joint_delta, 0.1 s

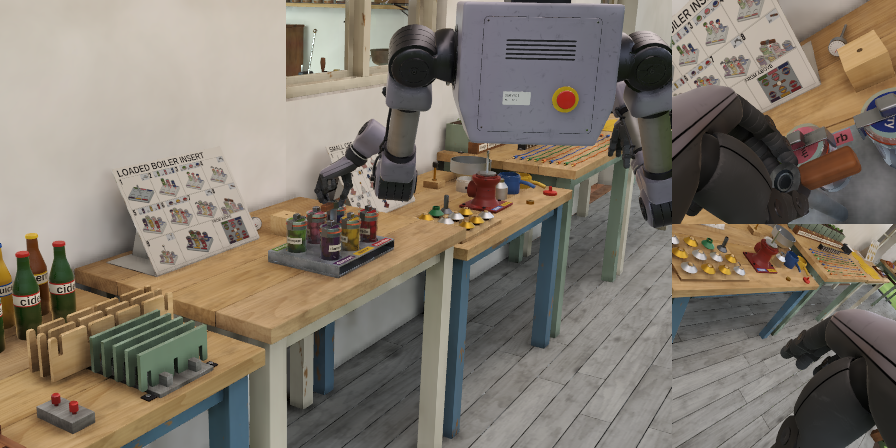R joints 14 19 127 17 -98 11, 496 -330 317, 6 0 -100, 100 0 6, 96, tips 15 -12 123, 26 105 124, 5 106 125, -16 106 122, -40 102 103. L joints 27 5 71 -33 -88 74, 562 414 159, 0 3 -100, -21 -98 -2, 22, tips 16 -28 124, 22 -65 125, 5 -65 125, -12 -44 56, -28 -40 51. Torso joints 732. Base. Camera -1576 263 709, 96 6 -28, 7 -100 2

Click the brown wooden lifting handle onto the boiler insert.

R500499499499501499500t500500500 L502501506502496495487t500499500i500501500m500501500r500500500l500500501 B500500500
